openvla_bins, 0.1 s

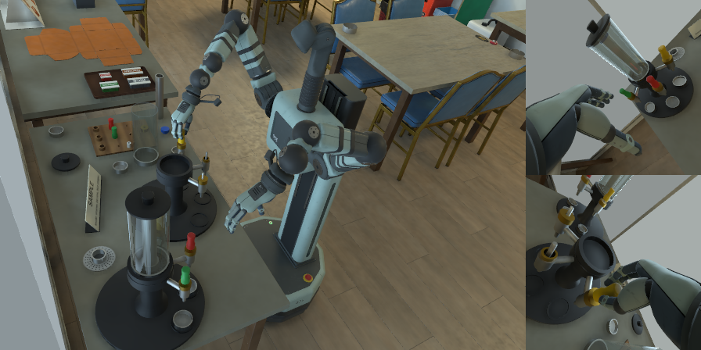R -283 -144 1504, -16 75 64, -51 49 -71, 17, tips 12 25 104, 20 52 105, 6 57 106, -8 36 47. L -45 108 1075, -16 73 67, 84 -26 48, 81, tips 13 10 103, 18 -89 104, 3 -89 105, -11 -90 102. Base. Camera 1939, 16 -73 -66

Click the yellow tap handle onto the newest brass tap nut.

128 128 128 128 128 128 99 128 128 128 128 128 128 128 128 128 128 128 129 128 128 128 128 128 128 255 128 128 128 128 128 128 128 128 128 128 128 128 128 128 128
